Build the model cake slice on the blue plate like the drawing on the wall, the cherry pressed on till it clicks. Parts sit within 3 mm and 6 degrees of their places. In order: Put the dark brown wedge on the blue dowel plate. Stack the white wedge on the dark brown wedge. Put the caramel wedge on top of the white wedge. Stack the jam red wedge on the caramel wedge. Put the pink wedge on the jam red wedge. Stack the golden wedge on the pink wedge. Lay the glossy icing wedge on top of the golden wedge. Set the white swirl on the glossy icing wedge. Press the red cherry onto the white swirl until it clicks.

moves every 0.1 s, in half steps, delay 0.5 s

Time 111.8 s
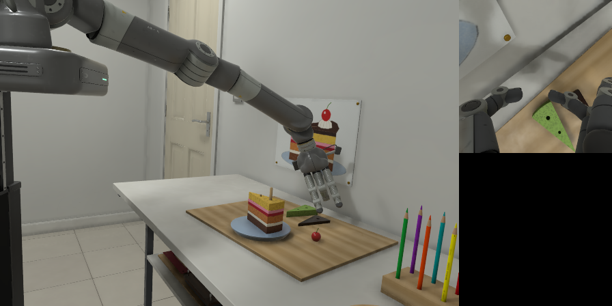C509 R587578531543590502485509401045t500465658i530623659m500533660r470625657e475478489

hold
hold
R503498504501496498500e487472536
R498500508500492496500e470442570
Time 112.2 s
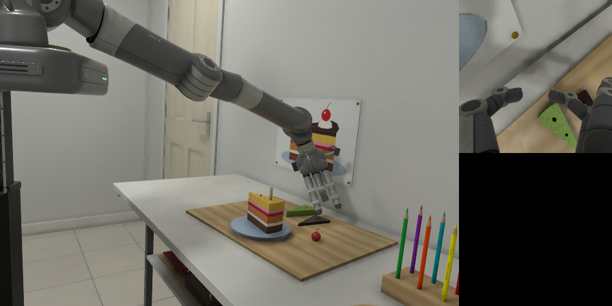C509 R587579534543590503486510401045t500465658i530623659m500533660r470625657e479488479

R488500509499490493500
R474510513500486491500
R477512512499484490500
R486522508498490495500
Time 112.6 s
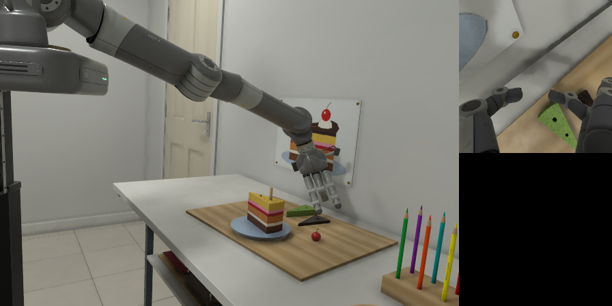C509 R587579534543590503487510401045t500465658i530623659m500533660r470625657e479489479

R496526500
R501518487
R504508477r500502498
R504506472
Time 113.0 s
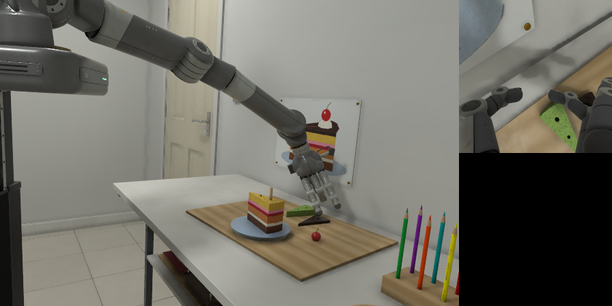C509 R584580537548587508497511401045t500465658i530623659m500533660r470625657e472476493

R505496475503500499500
R502480485
R499468490501494503500
R499464486498484508500r500499500
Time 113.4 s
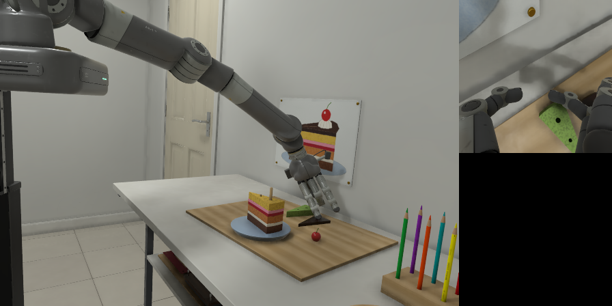C509 R583584536549587508500510400045t500465658i530623659m500533660r470625657e470476495

R495470468495474513500
R489482446490464517500r500501499
R482492429488458518500r500505496
R479502418485454519500r500505496
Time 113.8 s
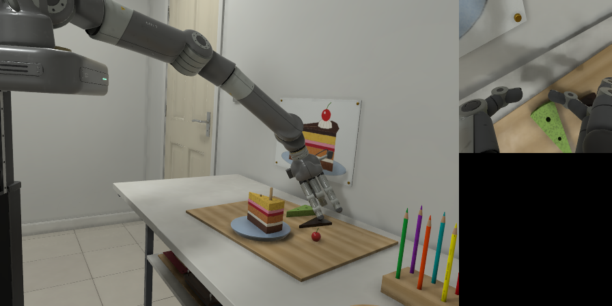C509 R584581532549587509501510401045t500465658i530623659m500533660r470626656e471471496

R479510415485456519500r500502498
R480516420483460518500
R482520433485466515500
R488522452490476510500r500502498
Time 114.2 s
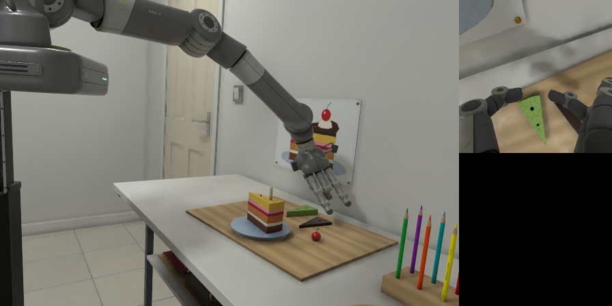C509 R581576523538592513522505403045t500465658i530623659m500533660r470621660e477458490

R491522467493486505500
R495516484496492503500
R498510495
R500504500
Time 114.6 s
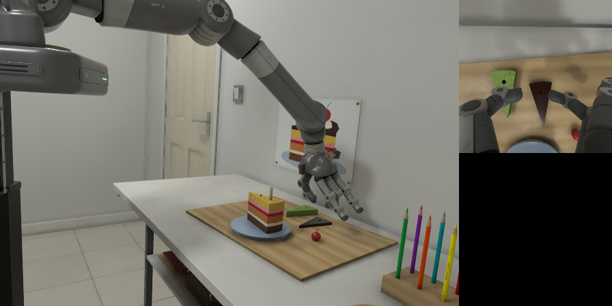C509 R576579506522597512551499414045t500465658i530623659m500533660r470623659e484452479

hold
hold
hold
hold
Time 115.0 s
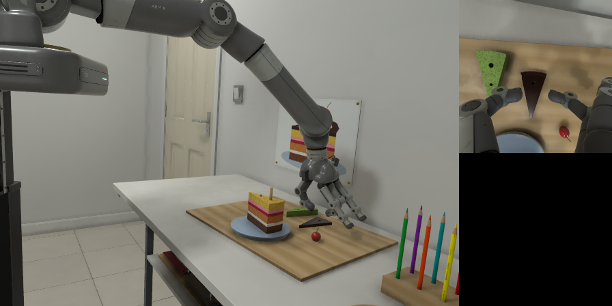C509 R575583500517598510560498420045t500465658i530623659m500533660r470622659e486455475

R498510503499502502500
R497520505497504501500
R497528505
R499528502
R501522498
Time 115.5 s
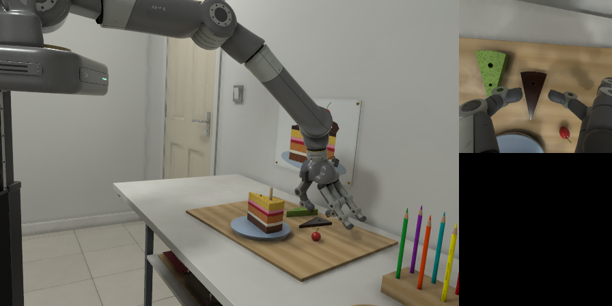C509 R575583500517598510560498420045t500465658i530623659m500533660r470622659e486455475

R501514498
hold
hold
hold
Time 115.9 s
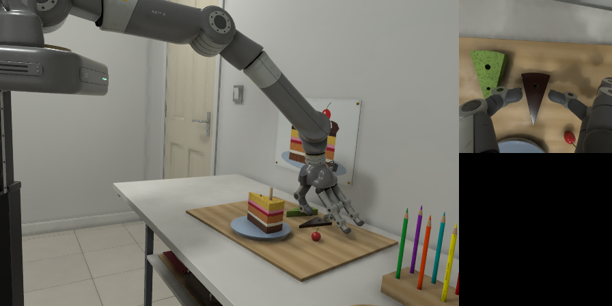C509 R574588502517598508558497419045t500465658i530623659m500533660r470622659e486460476

hold
hold
Rt500507500i500502498m500495500r500502498
hold
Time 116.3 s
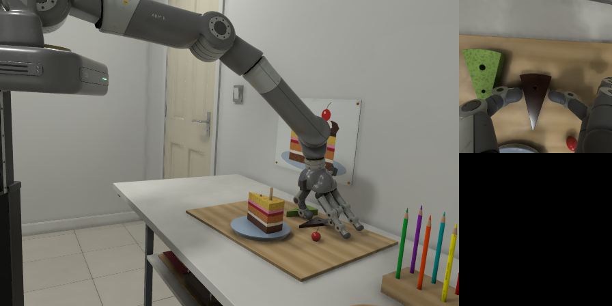C509 R574590501517598508558497419045t500465658i530623659m500533660r470622659e486463476

Rm500495500
Rt500501500m500499500
Rt500503498i500501499m500492497r500502498
Rt500507496i500498502m500485494r500498501
Rt500511494i500494505m500479490r500494505
Ri500492507r500493506
